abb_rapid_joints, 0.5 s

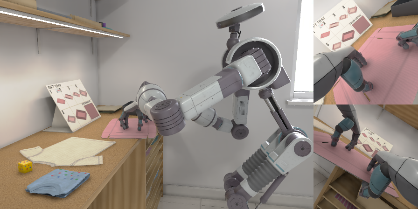R joints 22 20 -7 133 9 -55 12, 626 -178 -7, 47 9 -88, 86 16 48, 23, tips 25 28 134, 25 89 135, 8 55 93. L joints 90 36 -73 115 37 -76 56, 694 -2 23, 0 0 -100, -94 33 0, 70, tips 21 -14 153, 30 -103 155, 6 -105 154. Torso joints 391. Base. Camera 309 1510 428, 16 -97 -17, -99 -16 0
T_ROB_R: MoveAbsJ [22.2,20.2,-7.3,133.1,8.9,-55.4,12.4], vmax, fine, tool0;
T_ROB_R: g_MoveTo 23.4;
T_ROB_R: Set_thumb [24.6,28.1,133.6];
T_ROB_R: Set_index [24.9,89.1,135.1];
T_ROB_R: Set_middle [8.3,54.8,93.1];
T_ROB_L: MoveAbsJ [89.6,36.4,-72.5,115.2,36.7,-76.4,55.7], vmax, fine, tool0;
T_ROB_L: g_MoveTo 69.5;
T_ROB_L: Set_thumb [21.3,-14.0,153.1];
T_ROB_L: Set_index [30.2,-103.3,154.7];
T_ROB_L: Set_middle [5.8,-104.5,154.4];
Set_torso [391.4];
Set_base [0.0,0.0,0.0];

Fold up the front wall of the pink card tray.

T_ROB_R: MoveAbsJ [23.2,20.7,-7.3,133.7,9.7,-57.8,12.4], vmax, fine, tool0;
T_ROB_R: g_MoveTo 22.9;
T_ROB_R: Set_thumb [24.6,28.3,133.7];
T_ROB_R: Set_index [25.0,89.4,135.0];
T_ROB_R: Set_middle [8.3,54.8,92.9];
T_ROB_L: MoveAbsJ [89.5,36.3,-72.7,114.9,36.7,-76.3,55.6], vmax, fine, tool0;
T_ROB_L: g_MoveTo 70.7;
T_ROB_L: Set_thumb [21.1,-12.8,153.2];
T_ROB_L: Set_index [29.3,-103.0,154.7];
T_ROB_L: Set_middle [5.7,-102.7,154.3];
